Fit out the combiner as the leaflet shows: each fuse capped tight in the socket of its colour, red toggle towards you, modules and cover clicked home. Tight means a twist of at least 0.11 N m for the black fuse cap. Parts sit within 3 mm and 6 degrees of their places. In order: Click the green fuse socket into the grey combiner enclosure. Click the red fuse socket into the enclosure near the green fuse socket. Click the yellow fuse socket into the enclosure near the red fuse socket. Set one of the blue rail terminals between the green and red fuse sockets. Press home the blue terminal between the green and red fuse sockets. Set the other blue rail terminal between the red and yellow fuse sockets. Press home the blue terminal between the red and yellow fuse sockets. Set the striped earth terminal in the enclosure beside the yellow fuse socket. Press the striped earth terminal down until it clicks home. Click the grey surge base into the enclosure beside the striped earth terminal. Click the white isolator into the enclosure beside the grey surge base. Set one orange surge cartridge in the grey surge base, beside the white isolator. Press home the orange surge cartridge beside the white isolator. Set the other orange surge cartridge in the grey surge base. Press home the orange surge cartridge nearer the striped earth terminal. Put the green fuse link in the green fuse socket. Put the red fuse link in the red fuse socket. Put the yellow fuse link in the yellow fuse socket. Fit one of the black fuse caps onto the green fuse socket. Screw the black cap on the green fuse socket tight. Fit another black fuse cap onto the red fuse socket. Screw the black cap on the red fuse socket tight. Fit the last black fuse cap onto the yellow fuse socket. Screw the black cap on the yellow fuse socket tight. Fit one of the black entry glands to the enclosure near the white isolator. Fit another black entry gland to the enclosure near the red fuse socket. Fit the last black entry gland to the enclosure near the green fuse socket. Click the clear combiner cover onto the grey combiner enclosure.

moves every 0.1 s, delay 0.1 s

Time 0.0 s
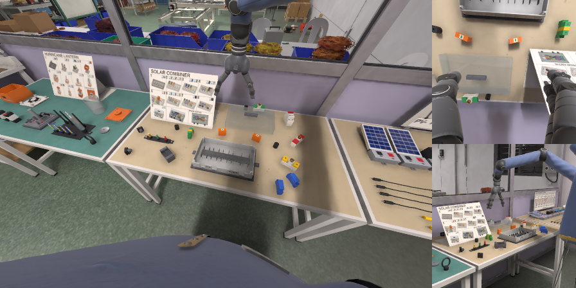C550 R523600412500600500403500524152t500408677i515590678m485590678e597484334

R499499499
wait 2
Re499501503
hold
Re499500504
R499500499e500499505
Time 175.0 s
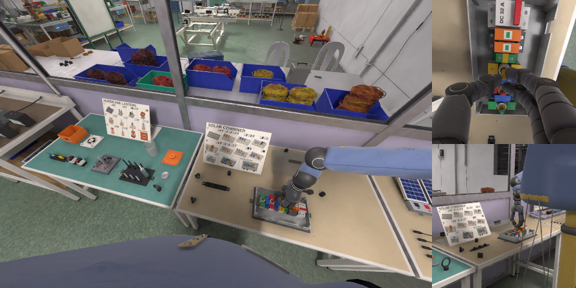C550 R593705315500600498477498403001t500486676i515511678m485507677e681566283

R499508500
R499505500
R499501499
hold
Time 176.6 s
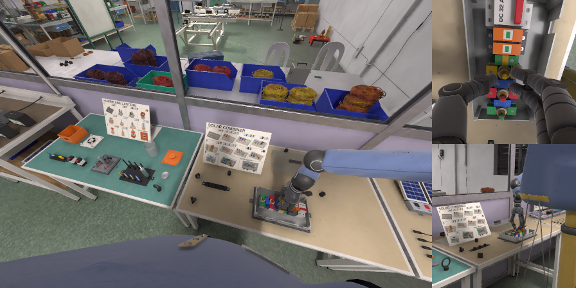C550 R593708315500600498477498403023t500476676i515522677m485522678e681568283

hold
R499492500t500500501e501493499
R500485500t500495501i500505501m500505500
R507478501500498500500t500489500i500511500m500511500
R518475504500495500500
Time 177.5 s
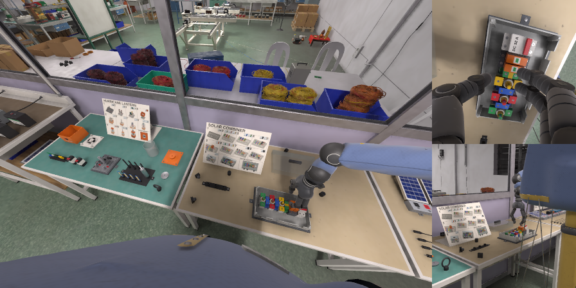C550 R610699320500600498503498400045t500466676i515533678m485533678e689557268

R547502511501467500500
R546501511501467500500
R547502511501466499500e507494479
R549502511501466499500e505495481
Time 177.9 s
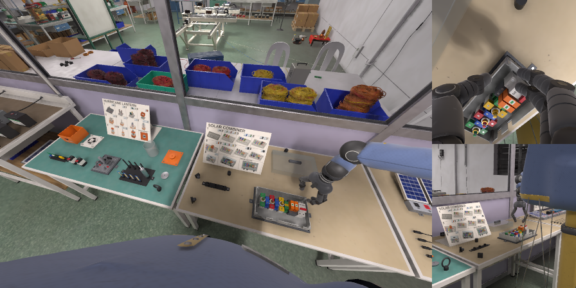C550 R632700325500600499551499414045t500466676i515533678m485533678e692555257

R550502512501468500500
R551503512501471500500
R546505510501479500500
R538506509501487500500
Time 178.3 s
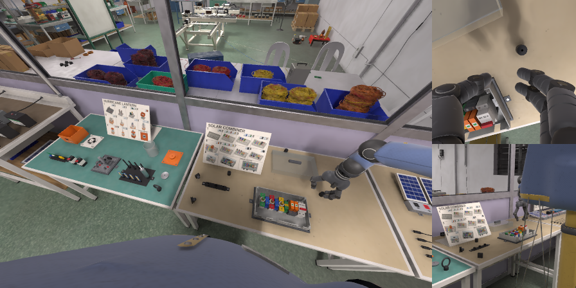C550 R654703331500600499584500445045t500466676i515533678m485533678e694554250

R524508506501494499500
R512508502e501521492
R504504500e501519493
Re500508498
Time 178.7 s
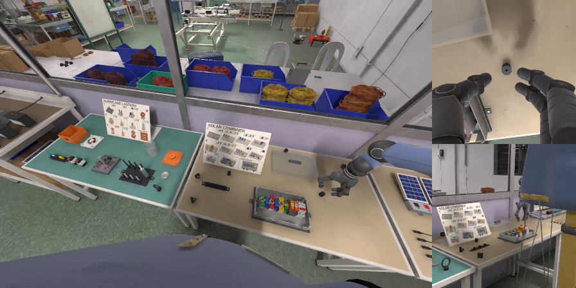C550 R664706333500600500588500452045t500466676i515533678m485533678e694559247

hold
hold
R498505499
R498512499t500504500i500496500m500496500
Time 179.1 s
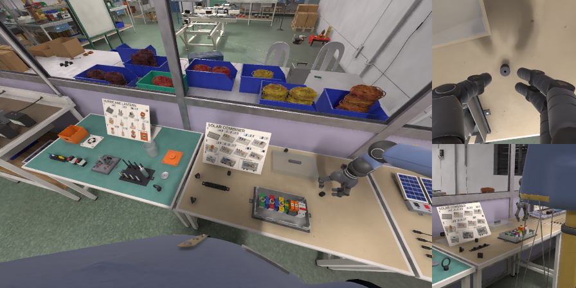C550 R664707333500600500588500452045t500466676i515533678m485533678e694560248

R499521498i500495500m500495500
R499525499t500504500m500495500
R499522499t500501500i500499500m500499500
R499514499t500504499i500497499m500497499
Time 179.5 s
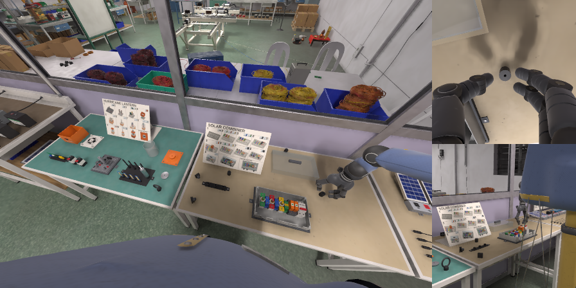C550 R664717333500600500588500452036t500470676i515529678m485528678e693564252

R499506498t500501500i500499500m500499500
Rt500504499i500497499m500496499
R499498500t500500501i500500501m500500501
Rt500502500i500499500m500498500
